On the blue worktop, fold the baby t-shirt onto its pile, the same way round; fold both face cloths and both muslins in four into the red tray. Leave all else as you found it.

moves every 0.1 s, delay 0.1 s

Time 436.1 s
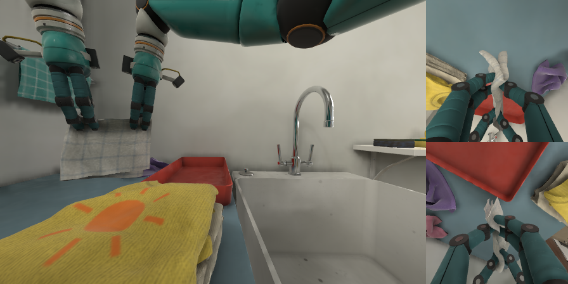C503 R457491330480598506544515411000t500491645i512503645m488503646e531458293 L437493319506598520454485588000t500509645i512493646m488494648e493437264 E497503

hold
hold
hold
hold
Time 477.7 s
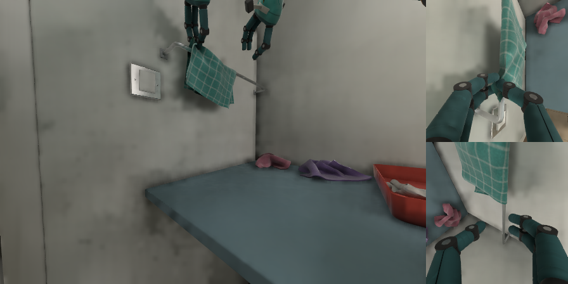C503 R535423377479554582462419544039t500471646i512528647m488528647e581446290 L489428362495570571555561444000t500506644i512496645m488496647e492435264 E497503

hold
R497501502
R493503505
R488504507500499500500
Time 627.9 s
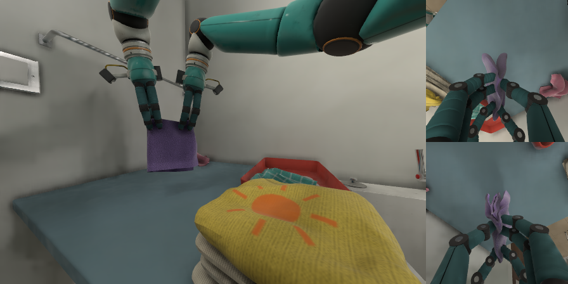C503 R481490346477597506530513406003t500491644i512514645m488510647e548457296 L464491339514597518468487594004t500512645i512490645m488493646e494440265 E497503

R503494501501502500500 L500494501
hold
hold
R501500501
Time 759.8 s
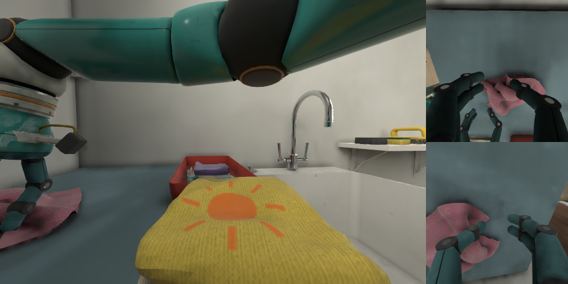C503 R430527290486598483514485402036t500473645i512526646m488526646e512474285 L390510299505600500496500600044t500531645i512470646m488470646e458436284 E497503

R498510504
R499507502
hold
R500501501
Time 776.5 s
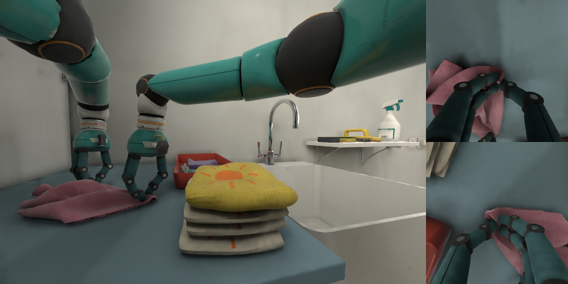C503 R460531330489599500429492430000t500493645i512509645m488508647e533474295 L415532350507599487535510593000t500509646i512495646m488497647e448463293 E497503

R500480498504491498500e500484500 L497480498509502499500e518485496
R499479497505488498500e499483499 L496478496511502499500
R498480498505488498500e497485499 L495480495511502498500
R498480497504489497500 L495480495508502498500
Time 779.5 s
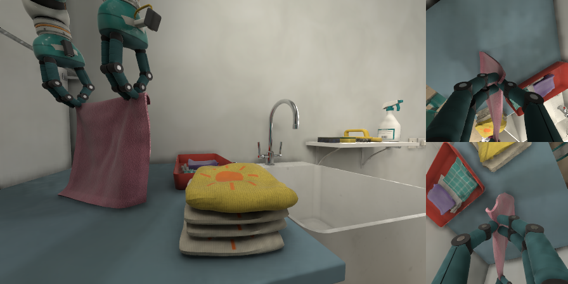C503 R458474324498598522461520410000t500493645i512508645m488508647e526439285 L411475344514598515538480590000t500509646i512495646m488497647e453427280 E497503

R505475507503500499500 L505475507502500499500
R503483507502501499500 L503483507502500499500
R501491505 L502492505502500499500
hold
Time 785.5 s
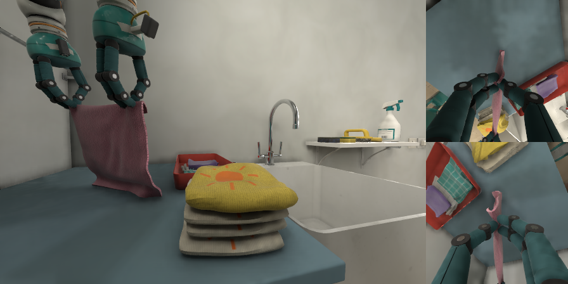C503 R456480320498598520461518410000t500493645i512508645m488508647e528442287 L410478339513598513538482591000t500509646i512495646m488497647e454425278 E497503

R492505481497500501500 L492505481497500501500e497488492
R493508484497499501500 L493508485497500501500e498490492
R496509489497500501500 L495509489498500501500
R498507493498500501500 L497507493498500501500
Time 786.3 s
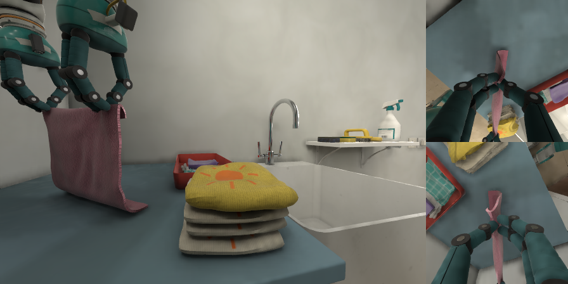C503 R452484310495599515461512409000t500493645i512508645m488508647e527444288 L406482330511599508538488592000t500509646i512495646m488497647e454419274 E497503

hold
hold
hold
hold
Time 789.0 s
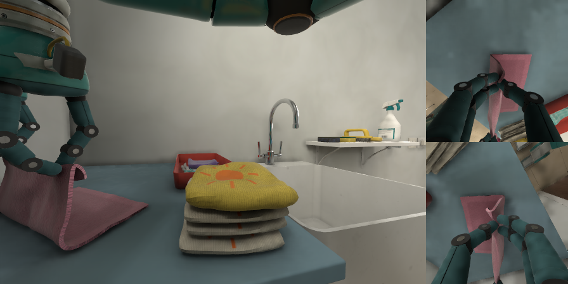C503 R447508295496599515461512409000t500493645i512508645m488508647e524455290 L401506317511599508538488592000t500509646i512495646m488497647e457425279 E497503

R509510521505500498500 L510512524505500498500
R509510520505500498500 L509512523505499498500
R508513519504500498500 L508513521504499499500e503516508
R507514518503500499500e505503503 L507515519503500499500e505520509
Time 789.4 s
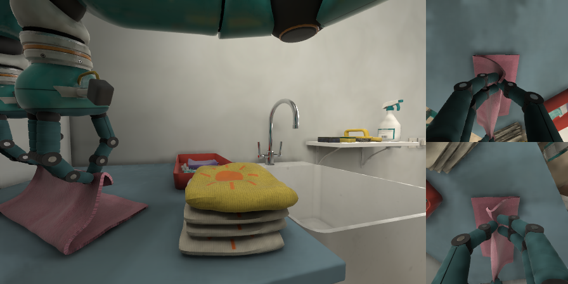C503 R451513305499597522461520410000t500493645i512508645m488508647e527457292 L405513328514598516537480591000t500509646i512495646m488497647e458433283 E497503

R507513514502500499500 L506514516503500499500e502515507
R505509509502500499500 L504510511e500508504
R502505504 L502505505e500504502
L500502501501500500500
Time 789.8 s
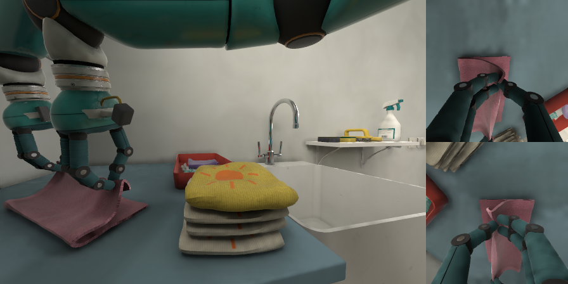C503 R453518310500597525461523411000t500493645i512508645m488508647e528458292 L408518334515597518537477590000t500509646i512495646m488497647e459437285 E497503

hold
hold
hold
R501503502 L500503503
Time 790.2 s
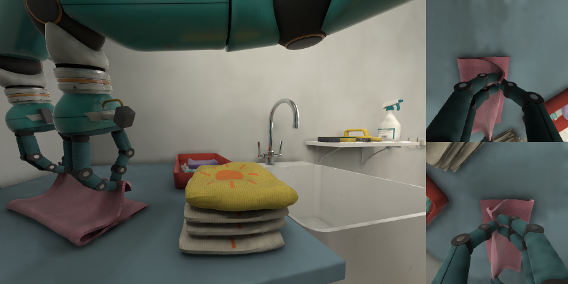C503 R453518310500597526461524411000t500493645i512508645m488508647e528458292 L408518334515597519537476590000t500509646i512495646m488497647e459438285 E497503

R502506505 L501506506
R503509509499500500500 L502510509499500501500e501513505
R503511510498500499500 L502512510e502516506
R503513509 L503514510
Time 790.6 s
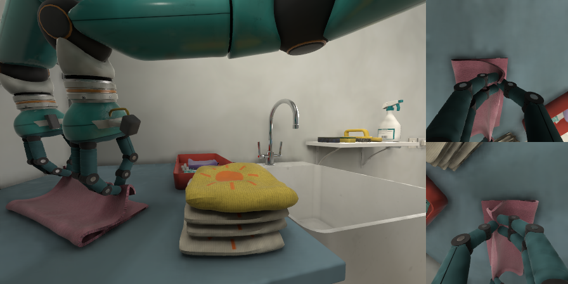C503 R454521313500597525461523411000t500493645i512508645m488508647e529460293 L409522337515597518537478590000t500509646i512495646m488497647e459441286 E497503

R504515508498500499500 L503516509499500501500
R503512508 L502513509
R503514506498501500500 L502515507499500502500
R502512504 L502513505
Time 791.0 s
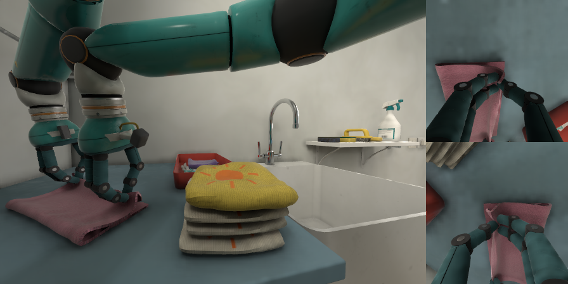C503 R455527316501597522461521410000t500493645i512508645m488508647e529464293 L410528340514598517538479590000t500509646i512495646m488497647e459446288 E497503

R502509503499500500500 L501509504
Le501508502
L499502500
hold
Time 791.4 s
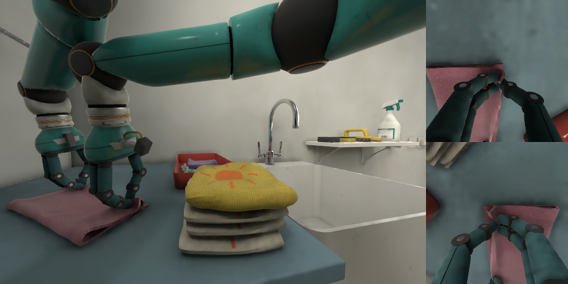C503 R455529317501598521461520410000t500493645i512508645m488508647e529466294 L411531342513598516538480590000t500509646i512495646m488497647e460451289 E497503

hold
hold
Le496493499
Le493487498
Lm500525485e493485497
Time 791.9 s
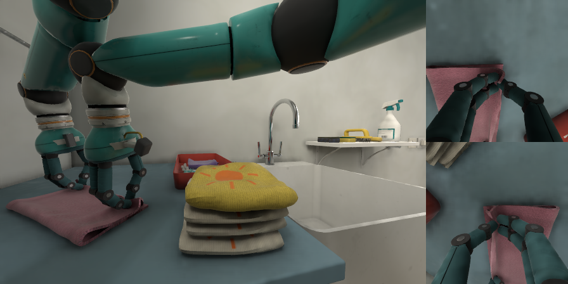C503 R455529317501598521461520410000t500493645i512508645m488508647e529466293 L411532341513598516538480590000t500509646i512495646m488497647e459450289 E497503

R501501500t500520488i500490495m500483491 L500500501499500500500t500479487i500513492m500516490
R501497502499500500500t500496497i500509500m500505498 L500499503499500501500t500503497i500492499m500492498
R501497503t500475501i500525502m500523500 L500499505t500524500i500473501m500472500e503506501
R502498503499500500500t500471501i500529502m500528500 L501499505499500501500t500529501i500470501m500473500e503509502
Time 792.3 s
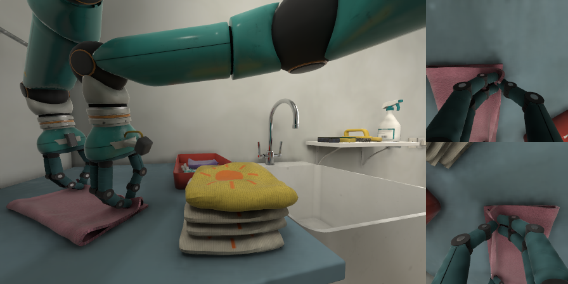C503 R456529318501598521461519410000t500492645i512509644m488509647e529466294 L411531342512598516538481591000t500509645i512494645m488496647e458447289 E497503

R502499503499500500500t500472501m500526500 L502499504t500528501i500472501m500471500e502508502
R501499503499500501500t500486500i500511500m500513500 L502500504499500500500t500513500m500482499e500504501
R501499503499500501500t500495500 L502501503499500500500t500504500i500489500m500487499e498501501
R501499503499500500500i500501500 L502500504499500500500t500499500i500493500m500491499e497498500
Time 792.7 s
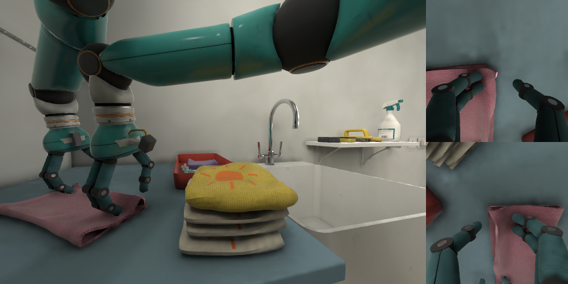C503 R456528319501598519461518410055t500463645i512535646m488535646e530466294 L411531344511598514538483591055t500538645i512465646m488467646e458450289 E497503

R501499503499500500500t500501500 L502500504m500494500e497498500
R500499502 L502500504499500500500e498499500
R501499503499500501500 L502500504i500499500m500499500
R501499503 L502500504499500500500i500502500m500501500
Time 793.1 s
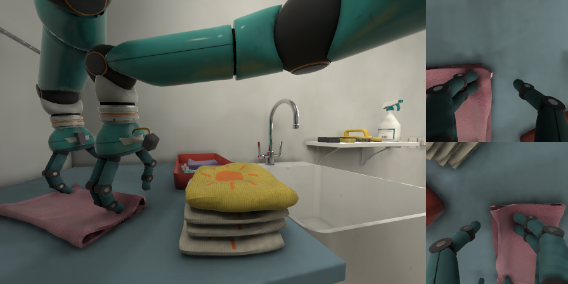C503 R457528320500598518461517409057t500463646i512536646m488537647e530466294 L412531346511599513538484591062t500537645i512459646m488459646e457450290 E497503

R501495503499500500500 L501494504499500501500i500503500
R501490503498500500500 L501489503i500504500m500504501
R501483502 L501482502i500504500m500504501e499489497
R501478501 L500477501m500504500e498484495
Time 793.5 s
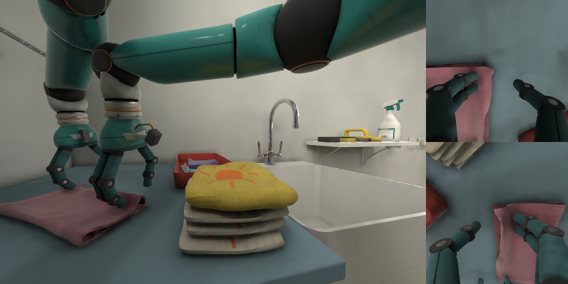C503 R457525321499599516461514409056t500463646i512536646m488537647e531465294 L413528347510599511538486591060t500537645i512460646m488460646e457450289 E497503

R500474500 L499473497i500503500m500503500e498482495
R499472498501500501500 L498471494499500499500e496480494
R498470495 L496469491e497478492
R497469494501500501500 L496467491e498479493
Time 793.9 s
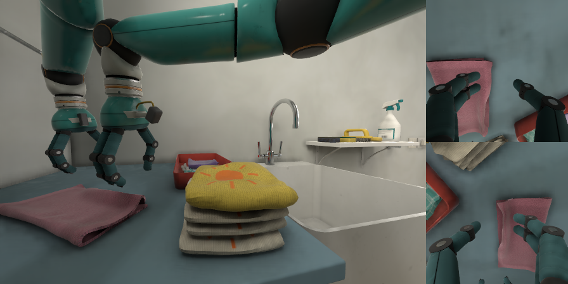C503 R457515321499599516461514409056t500463646i512536646m488537647e531460294 L413517346510599511538486591057t500537645i512464646m488464646e456442287 E497503

R498481495500500501500 L497480492
R500491499 L499491497
hold
hold
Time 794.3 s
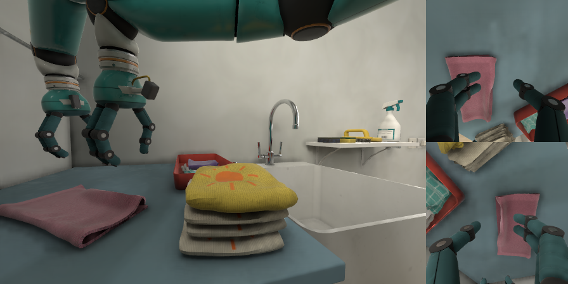C503 R457506319497599516461514409056t500463646i512536646m488537647e531455293 L411508343511599511538486591056t500537645i512464646m488464646e456437285 E497503

R502499505499496500500t500498500i500502500m500501500 L503500501500498499500t500502500i500498500m500498500
R505498510498492499500 L507499500499496499500e507505501
R509498517496488499500 L512499501499495499500e514509501
R512497521496485499500m500501500 L516500501499493499500e517511501
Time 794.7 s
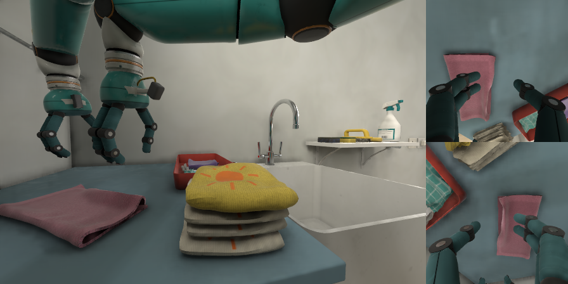C503 R458506321497599515466513407058t500462646i512537646m488537647e532455293 L413508343511599510536486592058t500538645i512463646m488463646e457437285 E497503

R514496523496483500500e503503503 L518499501499491499500e518512500
R514496522496482500500e504500501 L520497500499490498500e518512498
R514497521496483501500 L522496500499490498500e519511498
R515500521496483501500 L525500500498489498500
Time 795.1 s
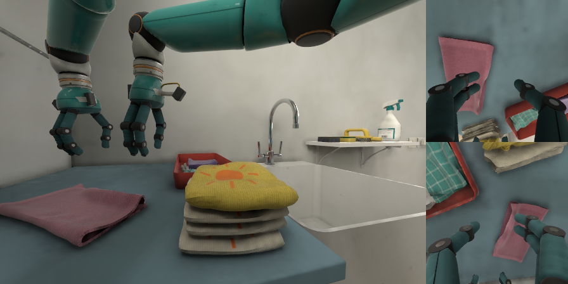C503 R463504330494600507490506401059t500461646i512538646m488537647e534456294 L420506344512599510523487596059t500539645i512462646m488463646e465441284 E497503

R515496521497483502500 L529496500498487497500
R515497519498483503500 L533496498498484497500
R515498517498484504500 L536496497498483497500
R514498515498486503500 L537497497498483497500e523498487
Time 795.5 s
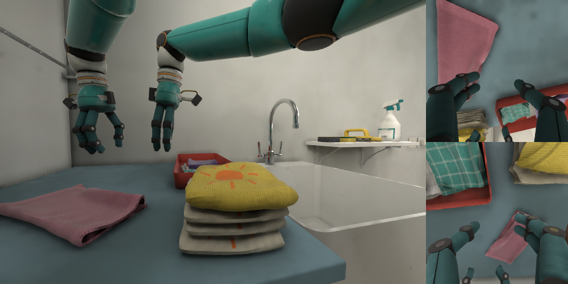C503 R470503339490599500515501401059t500461646i512538646m488538647e535458294 L433506343513599510503490599059t500539645i512462646m488463646e475444282 E497503

R511498512499488503500 L536498496498483497500
R508498510500489503500 L534496494498483497500
R508500508500491503500 L534498492497482496500
R506498506500492503500 L532496492497483496500
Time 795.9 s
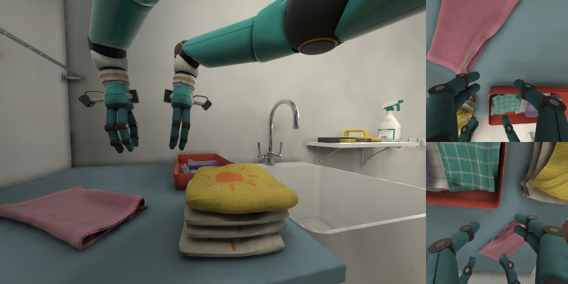C503 R475503345484599495536501407059t500461646i512538646m488538647e536459295 L450505340515598510474494596059t500539645i512462646m488463646e487445274 E497503

R505498505500494502500 L525497492498486497500
R502499503500495501500 L517499493499490498500
R500499501 L509499496499495499500
hold
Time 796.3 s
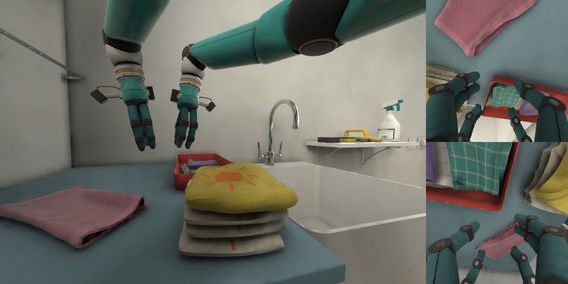C503 R477502346482598493543502410059t500461646i512538646m488538647e536459295 L459504337516598511457497590059t500539645i512462646m488463646e492446270 E497503

hold
hold
B500499502
B501495509
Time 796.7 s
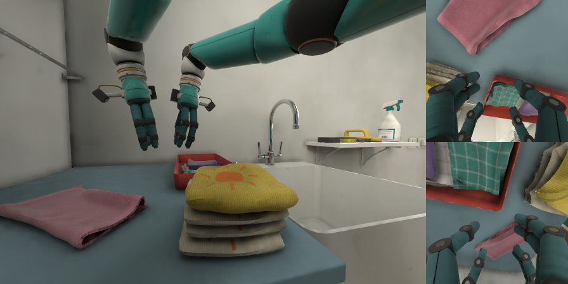C503 R477502346482598493544502410059t500461646i512538646m488538647e536459295 L460503337517598510456498590059t500539645i512462646m488463646e493446270 E497503

B502490518
B504485527
B505480536
B506476544
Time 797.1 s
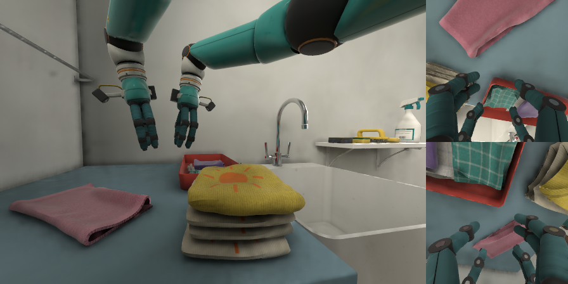C503 R477502346482598493544502410059t500461646i512538646m488538647e536459294 L460503337517598510456498590059t500539645i512462646m488463646e493446270 E497503

B507472551
B508469557
B508467561
B509465564
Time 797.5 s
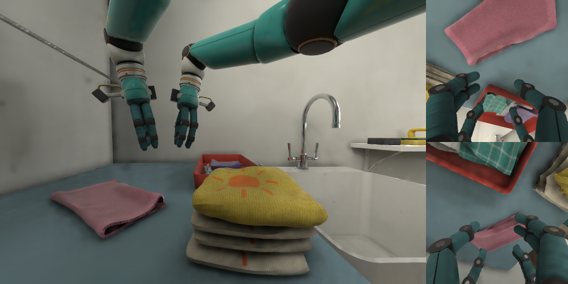C503 R477502346482598493544502410059t500461646i512538646m488538647e535459295 L460503337517598510456498590059t500539645i512462646m488463646e493446270 E497503

B509464566
B509464566
B509464566
B509466563
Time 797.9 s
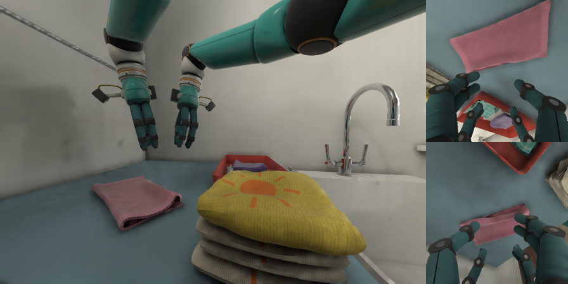C503 R477502346482598493544502410059t500461646i512538646m488538647e535459295 L460503337517598510456498590059t500539645i512462646m488463646e493446270 E497503

B509468559
B508471554
B506474549
B505477542
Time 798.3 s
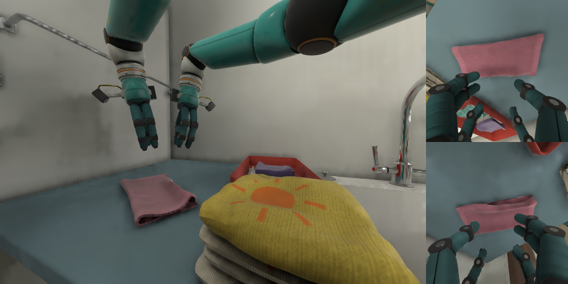C503 R477502346482598493544502410059t500461646i512538646m488538647e535459294 L460504337517598510456498590059t500539645i512462646m488463646e493446270 E497503

B504482533
B503487524
B502492516
hold
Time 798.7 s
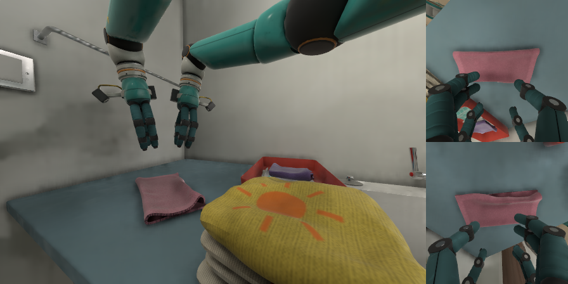C503 R477502346482598493544502410059t500461646i512538646m488538647e535459294 L460503337517598510456498590059t500539645i512462646m488463646e493446270 E497503

hold
hold
R498505499 L498505499 B500500501
R497512499499500500500 L497512499499500500500
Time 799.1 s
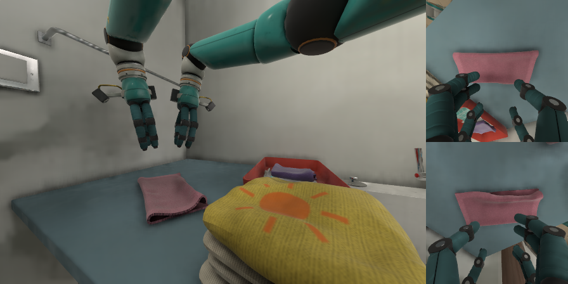C503 R477502346482598493544502410059t500461646i512538646m488538647e536459295 L460504337517598510456498590059t500539645i512462646m488463646e493446270 E497503

R495520499498499499500 L496520499498500499500
R494524498498499499500 L495523499
R495526498498499499500 L494526498498499499500
R497526499498499499500 L496526498498499499500
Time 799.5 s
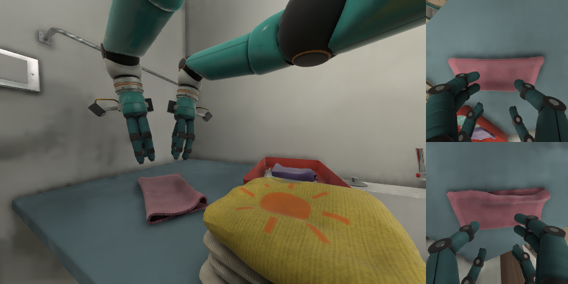C503 R475511345483598491545499410059t500461646i512538646m488538647e533463294 L458512336518598508456501590059t500539645i512462646m488463646e492450272 E497503

R498526499 L498527500e497508505
R499527500499500499500 L499526500499500499500e497509505
R501526501499500499500 L501526500e497512506
R502524501 L502525502499500499500
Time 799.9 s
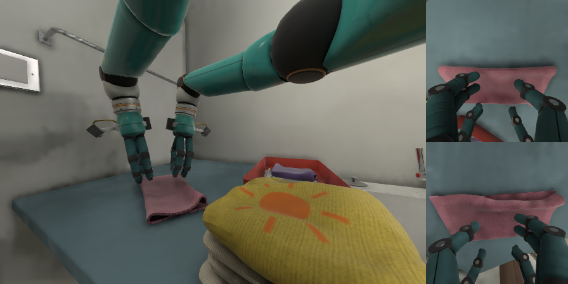C503 R474524345485598488545496411059t500461646i512538646m488538647e530471294 L457525336519598505455504589059t500539645i512462646m488463646e491455274 E497503

R505519503499500500500 L505519504
R507512504 L507511504
R504506503 L506506502
L502502501
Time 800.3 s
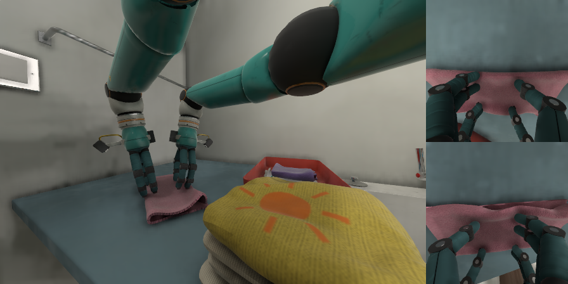C503 R476530346485598487545495411059t500461646i512538646m488538647e530474294 L459531337520598505455505589059t500539645i512462646m488463646e491458275 E497503

hold
hold
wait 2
R501499500
hold
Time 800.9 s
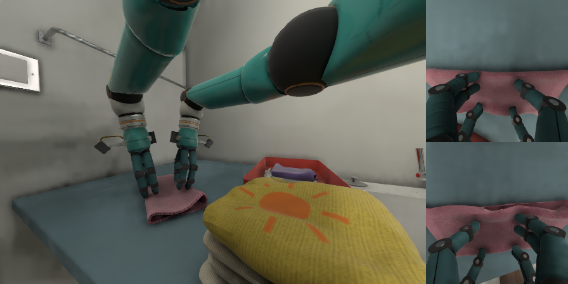C503 R476530347485598487545495411059t500461646i512538646m488538647e529474294 L459531337520598505455504589059t500539645i512462646m488463646e491459275 E497503

hold
R500501500
hold
hold
R501496501500499500500 L501496500
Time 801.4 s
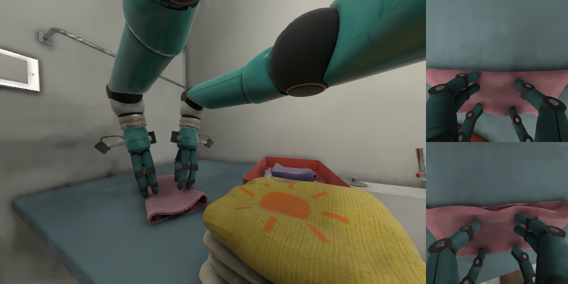C503 R477530347485598487545495411059t500461646i512538646m488538647e530474294 L459531337520598505455504589059t500539645i512462646m488463646e491459275 E497503

R502493501 L502493501500499500500
R503494502500498500500 L503494502500498500500
R504500502500498500500 L504500502500498500500
R502506501500498500500 L503506502
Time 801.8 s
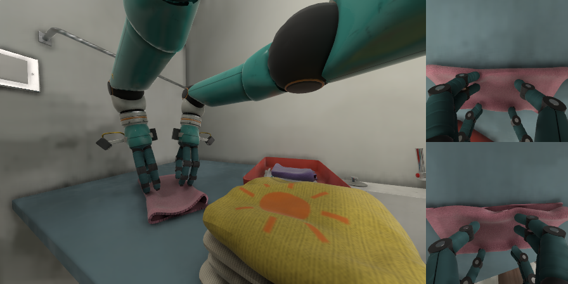C503 R478528347485598487547495412059t500461646i512538646m488538647e529473294 L460529338520598505453504588059t500539645i512462646m488463646e491458275 E497503

R502509501 L501510501
R500507500 L500507500
hold
hold
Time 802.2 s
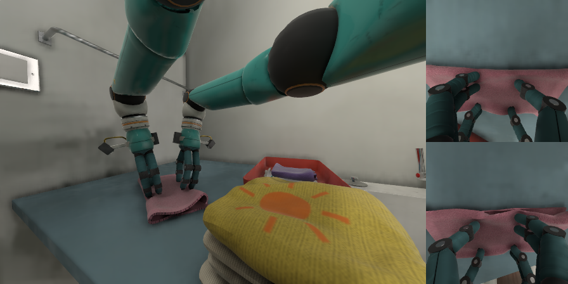C503 R478531347485598487548495413060t500461646i512538646m488538647e529474294 L461532338520598506453504588059t500539645i512462646m488463646e491460275 E497503

hold
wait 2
R500501501
hold
Ri500500501
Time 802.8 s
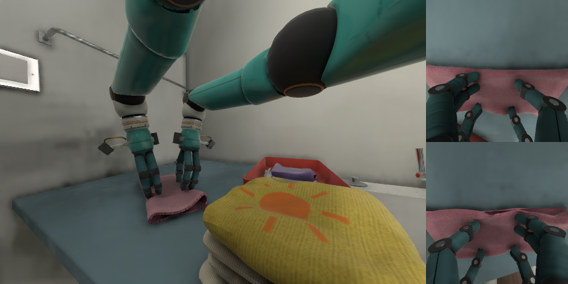C503 R478531348485598486548495413060t500461646i512538646m488538647e529474293 L461532338520598506453504588059t500539645i512462646m488463646e491460275 E497503

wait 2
R500502500 L500501500
L500502501
hold
L500501500
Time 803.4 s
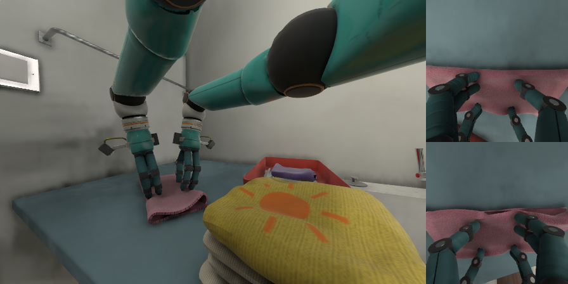C503 R478531347485598487548495413059t500461646i512538647m488538647e529474293 L461533338520598506453504588059t500539645i512462646m488463646e491460275 E497503

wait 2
Ri500500499
Rt500499500
R499503500 Li500499501
L500502500
R500503501
